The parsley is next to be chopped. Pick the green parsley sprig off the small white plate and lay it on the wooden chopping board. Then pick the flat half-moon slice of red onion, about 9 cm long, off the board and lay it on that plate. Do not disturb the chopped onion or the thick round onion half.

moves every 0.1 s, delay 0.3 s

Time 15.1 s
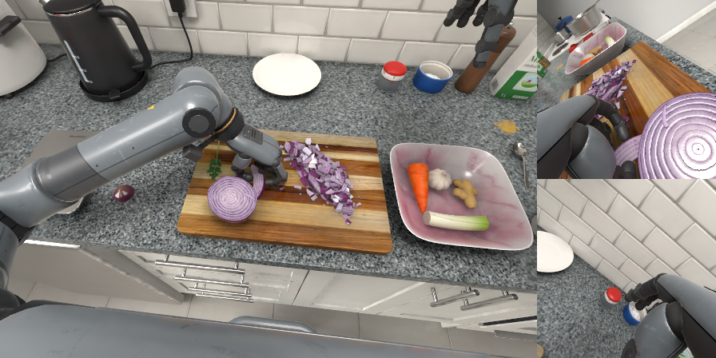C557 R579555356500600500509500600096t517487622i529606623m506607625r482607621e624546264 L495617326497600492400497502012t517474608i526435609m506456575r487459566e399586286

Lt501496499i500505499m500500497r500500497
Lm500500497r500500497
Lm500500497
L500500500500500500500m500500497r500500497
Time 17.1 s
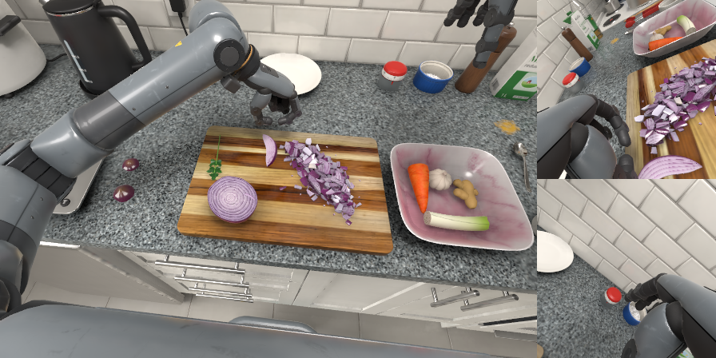C557 R579555356500600500509500600096t517487622i529606623m506607625r482607621e625546264 L503603356498599490406495466001t518467606i525442607m506455563r486457556e412580302

Lt500496500i500505500
L500499500500500500500t499496500i499505500
L500500500t500496500i500504500
hold
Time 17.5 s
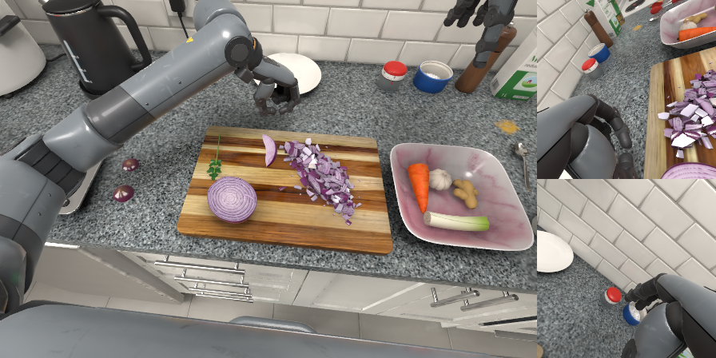C557 R579555356500600500509500600096t517487622i529606623m506607625r482607621e625546264 L504603363500599489411495454000t518464607i525445609m506456575r487460566e416580304

L500500499500498500500t500505500i501493500
L500500498501494500500t500511501i501487500
L499500497501490500500t500515501i502483500
L500500495501486500500t500517500i502483500
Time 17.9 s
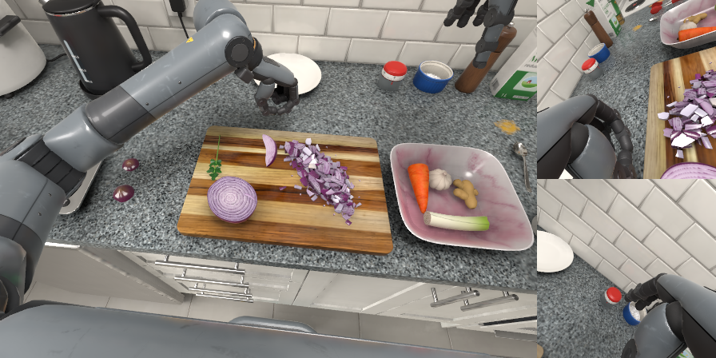C557 R579555355500600500509500600096t517487622i529606623m506607625r482607621e624546264 L504603363500599489411495454000t517461608i524448609m506456575r487460566e416580304

L500501492501484500500t500515502i501483504
L500502491501483500500t500515508i501484510
L499502490501483500500t500511508
L499502490501483500500
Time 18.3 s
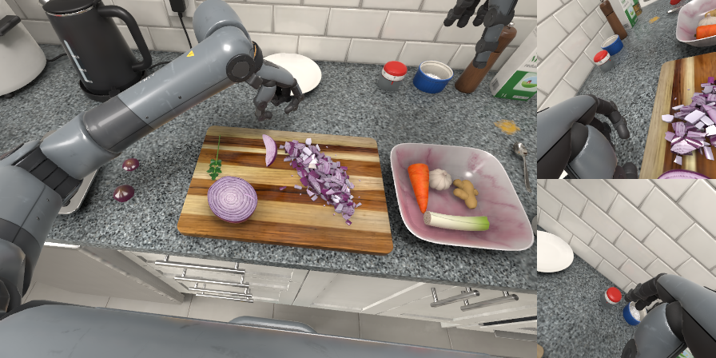C557 R579555355500600500509500600096t517487622i529606623m506607625r482607621e625546264 L504603361502600491423495437024t517481609i527425610m506456575r487460566e414582301

L500502490501482501500t500504502
L500502489501483501500t500502502
L500502489501483500500
L500502490501483500500
